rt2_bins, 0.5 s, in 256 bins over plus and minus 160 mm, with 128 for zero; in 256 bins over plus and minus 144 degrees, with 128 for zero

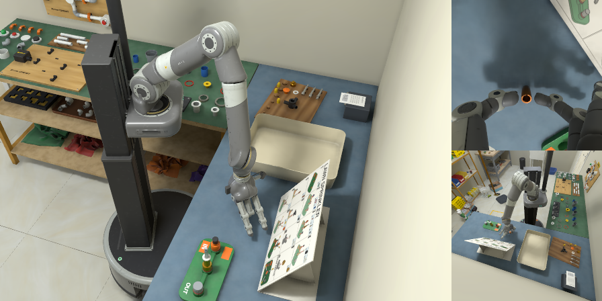R 398 -306 26, 1 -3 -100, 45 -89 3, 27, tips 0 -26 158, 30 124 157, 0 24 160, -30 125 157. Base. Camera 337 -1371 1413, 0 70 -71, 100 -1 0

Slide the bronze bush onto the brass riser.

0 128 128 127 128 128 128 228 128 133 128 128 128 128 128 124 128 128 128 128 128 128 128
